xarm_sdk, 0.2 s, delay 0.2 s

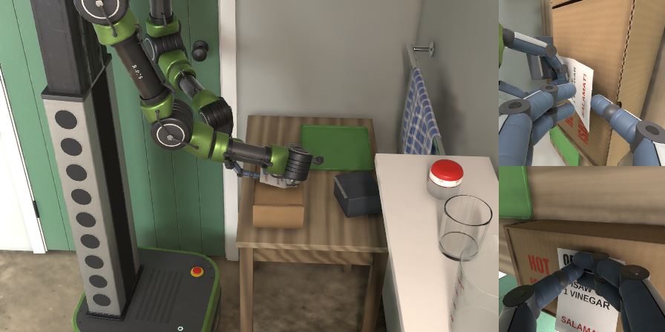R 496 6 97, -5 42 -90, 18 -89 -43, 0, tips 0 -7 143, 12 0 143, -12 1 143. L 404 -8 120, 77 8 -64, -64 -2 -77, 15, tips 0 18 146, 12 -15 147, -12 -14 146. Base. Camera 608 -1561 1357, -12 78 -61, 99 15 0
right.set_servo_cartesian([495.8, 6.0, 96.7, -154.8, -1.9, 10.4])
right.set_gripper_position(0)
right.move_thumb(0.0, -7.3, 143.1)
right.move_index(11.5, -0.2, 143.4)
right.move_middle(-11.5, 0.7, 142.9)
left.set_servo_cartesian([404.5, -8.5, 119.7, -129.6, 2.1, -85.9])
left.set_gripper_position(104)
left.move_thumb(0.0, 18.0, 146.0)
left.move_index(11.5, -14.6, 146.6)
left.move_middle(-11.5, -14.5, 146.1)
base.move(0.0, 0.0, 0.0)

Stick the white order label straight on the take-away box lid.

right.set_servo_cartesian([494.9, 6.8, 90.6, -154.9, -1.8, 10.4])
right.move_thumb(0.0, -6.3, 142.8)
right.move_index(11.5, 6.1, 146.5)
right.move_middle(-11.5, 6.1, 146.1)
left.set_servo_cartesian([399.0, -8.7, 121.2, -130.0, 2.1, -85.9])
left.set_gripper_position(94)
left.move_thumb(0.0, 16.0, 145.0)
left.move_index(11.5, -14.5, 146.7)
left.move_middle(-11.5, -14.6, 146.1)
base.move(-0.2, -0.2, 0.0)
